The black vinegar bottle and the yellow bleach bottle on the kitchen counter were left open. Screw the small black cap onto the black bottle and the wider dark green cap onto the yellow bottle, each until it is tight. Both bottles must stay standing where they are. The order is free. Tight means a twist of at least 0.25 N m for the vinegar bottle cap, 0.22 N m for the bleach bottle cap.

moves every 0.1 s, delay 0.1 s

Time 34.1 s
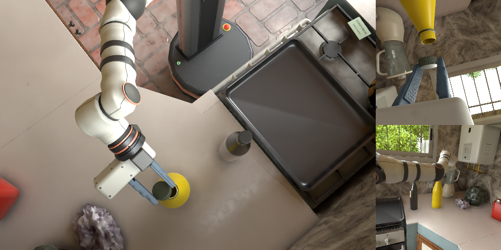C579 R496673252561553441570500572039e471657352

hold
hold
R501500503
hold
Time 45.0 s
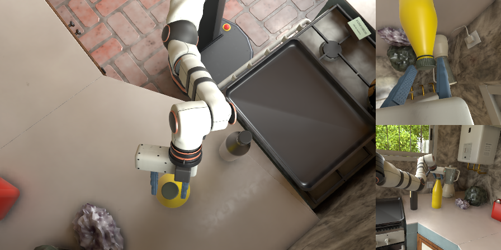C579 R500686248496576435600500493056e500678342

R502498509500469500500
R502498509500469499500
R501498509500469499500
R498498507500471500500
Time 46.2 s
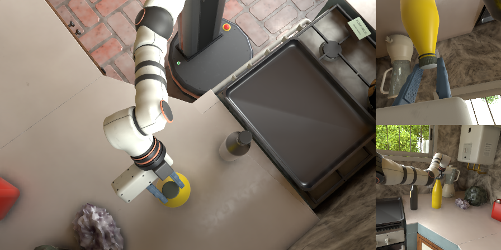C579 R499686252544575451575500566039e486666344

R503506498502509500500
R503507498502515500500
R502508497502520500500
R502508496502523499500
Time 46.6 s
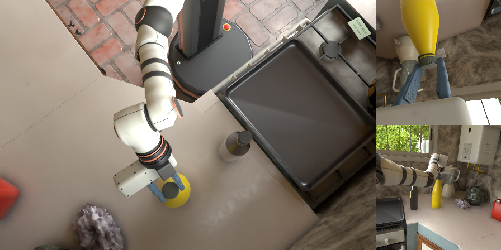C579 R500686251534576444585500552039e485668345

R502508495502525499500
R502508495503526500500
R502508495503526500500
R501508495502526500500
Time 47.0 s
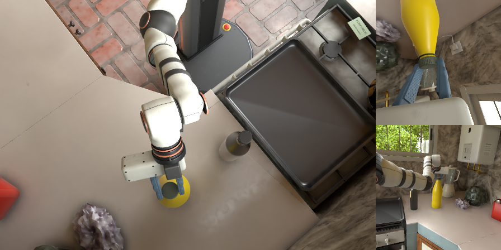C579 R499686249511576435599500516039e487674346

R501508495502526499500
R500508495502526499500
R500509495502526499500
R500509496502524499500
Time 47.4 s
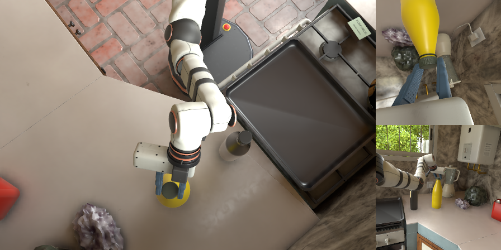C579 R498686247485576436597499477039e502677342

R501509497502515499500
hold
hold
R501504501501501499500
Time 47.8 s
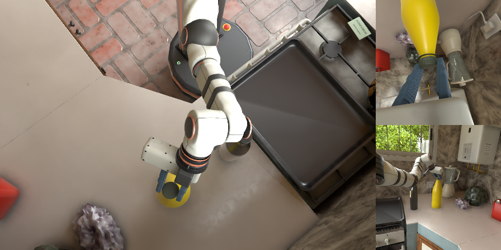C579 R498686246474576440592500460039e512675339

R502501503500501500516
R502500503
hold
hold
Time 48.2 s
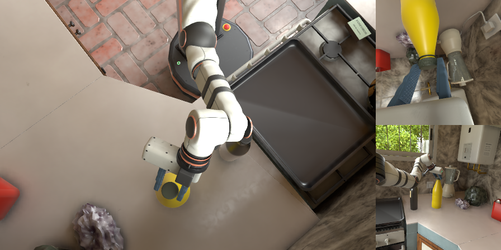C579 R498687246473575440591500459053e511676340

R501498503500499500500
R503498502500494500500
R504499502500488500500
R504499504500478500500
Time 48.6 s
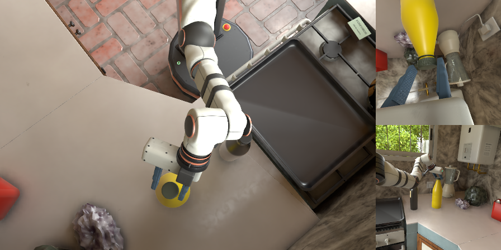C579 R499686247477576439594500465055e510676340

R504499507500470500500
R502499509500467500500
R502498510500466499500
R502498510500465499500
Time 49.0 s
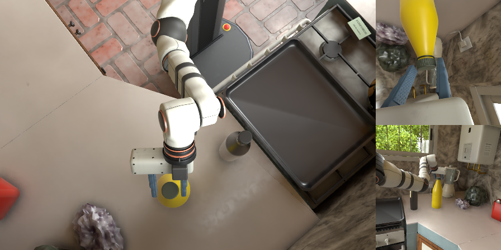C579 R500687249505576435600501509055e493677344

R502498510500465499500
R499498509500466500500
R497497507499468500500
R497498505499475499500
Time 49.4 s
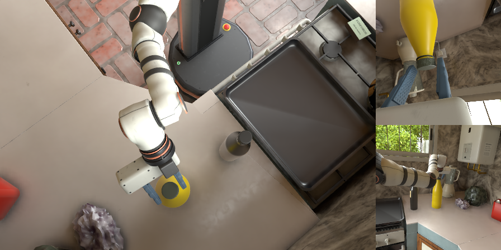C579 R500686252537576447582500558055e482669347

R498500503500484499460
R500500502500492500460
R502499503500498501460
R501499503500500501461
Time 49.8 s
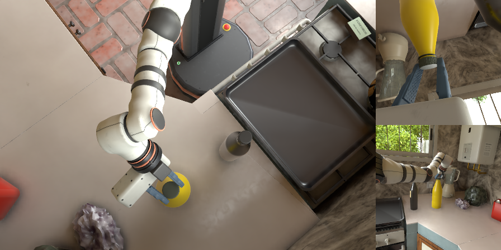C579 R499686252549575456567499574039e490663341

R500500503500501500500
R501502501501503500500
R501505499501505500500
R502507498502510500500
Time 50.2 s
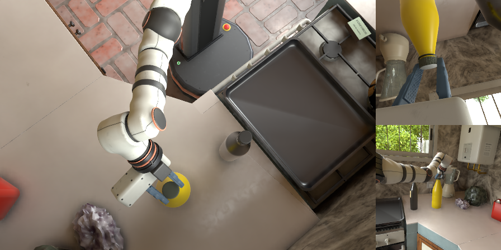C579 R499686252548575455569499572039e491664341

R503508497502516501500
R503509496503521501500
R503510496503524500500
R504510495502525500500
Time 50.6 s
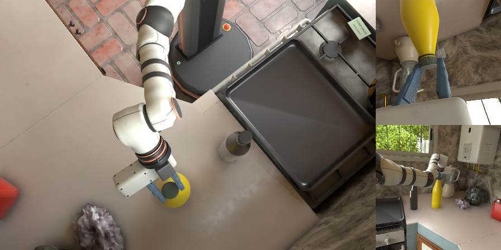C579 R499686251534576444586499551039e486668344

R503511495503525500500
R503511495503522499500
R503512496503518499500
R503512496503517499500
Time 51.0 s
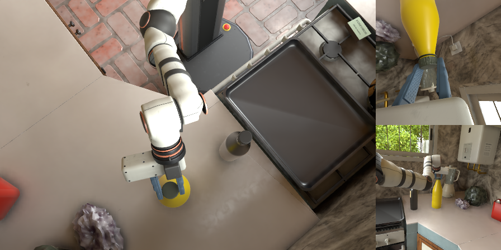C579 R499687249513575436598499519039e487674346

R502513496503517499500
R502513495504516499500
R502513495504516499500
R502513495503517499500
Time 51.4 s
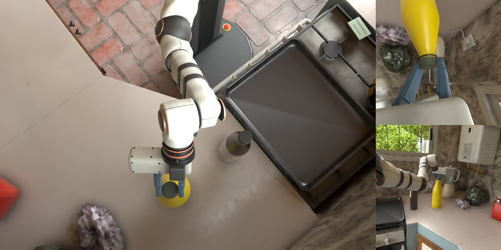C579 R499687248497576435600499495039e496677343

R501513495503517499500
R501512495503517499500
R501512495502518499500
R500512495502518499500
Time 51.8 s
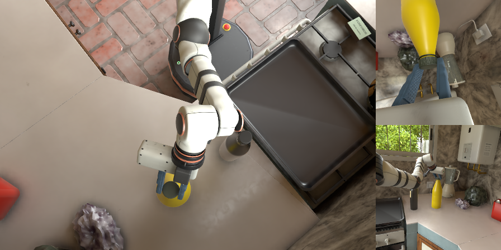C579 R499687247481576438595500470039e507676340

R499512496502517498500
R499511496502517498500
R499511496502517499500
R500511497501511499500
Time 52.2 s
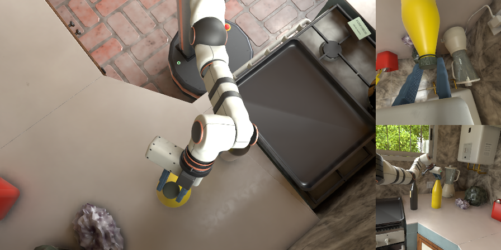C579 R498687246466576445585500448039e516671338

hold
hold
R501508500
R501505501500501499500
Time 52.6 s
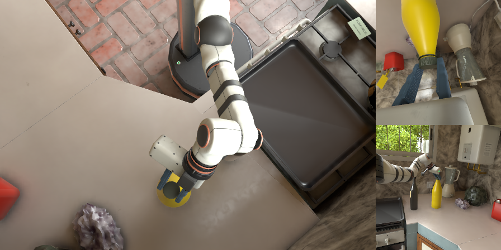C579 R498687246463576447582500443039e519668337

R501502502500501500500
R501500503499501500523
hold
R500499503
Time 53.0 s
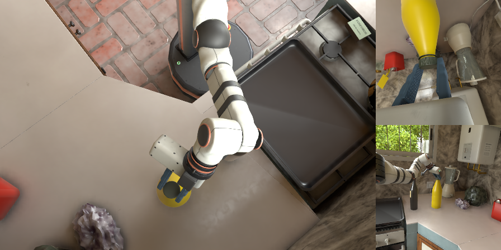C579 R498687246462576447582500442039e519671338

hold
R500499502
hold
R500498502
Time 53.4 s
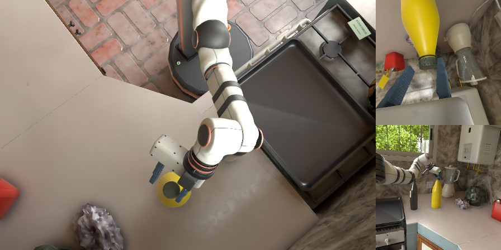C579 R498687246462576446582500442062e518671338

R502494501
R504489501
R504483502
R503477505500500500534
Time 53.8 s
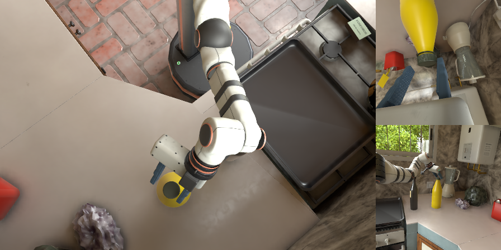C579 R499684245462576447582500442062e520669337

R506471511
R510468517
R512470518
R511475517
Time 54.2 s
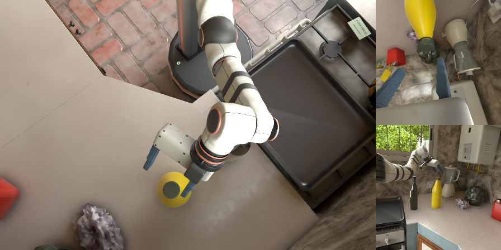C579 R502671250462575446582500442095e522666337

R509482513
R506487509
R502493505
hold
